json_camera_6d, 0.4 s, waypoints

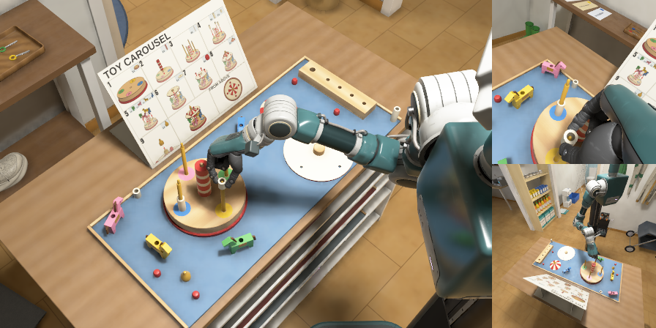R -54 38 1196, -11 81 58, -92 -31 24, 6, tips 16 32 124, 15 61 125, 7 44 69, -10 41 61, -21 40 55. Base. Camera 1193, 1 -56 -83
{"arm": {"position": [-0.054, 0.038, 1.196], "rotation": [-0.373, 0.505, -0.778, -0.921, -0.305, 0.244], "gripper": 0.006, "thumb": [0.016, 0.032, 0.124], "index": [0.015, 0.061, 0.125], "middle": [0.007, 0.044, 0.069], "ring": [-0.010, 0.041, 0.061], "little": [-0.021, 0.040, 0.055]}, "base": [0.000, 0.000, 0.000]}

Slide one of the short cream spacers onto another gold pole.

{"arm": {"position": [-0.053, 0.076, 1.252], "rotation": [-0.374, 0.505, -0.778, -0.921, -0.304, 0.246], "gripper": 0.000, "thumb": [0.016, 0.035, 0.123], "index": [0.016, 0.058, 0.124], "middle": [0.007, 0.044, 0.069], "ring": [-0.011, 0.041, 0.060], "little": [-0.021, 0.040, 0.055]}, "base": [0.000, 0.000, 0.000]}
